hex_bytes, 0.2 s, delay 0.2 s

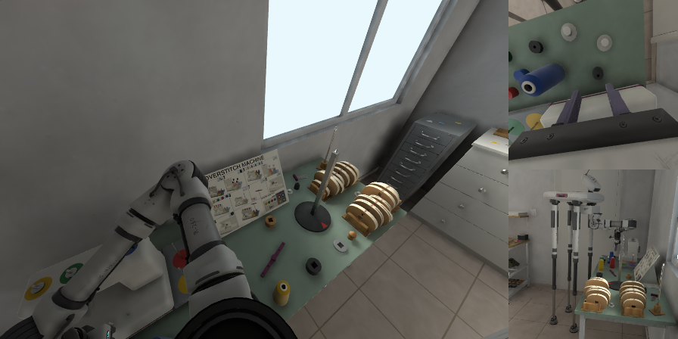R -370 630 16, 3 100 -5, -86 0 -51, 46. Base. Head -13 40. Camera 1485, 0 64 76, 100 0 0

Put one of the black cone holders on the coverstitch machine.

80A80F8667F37FA7EA952800800800800800
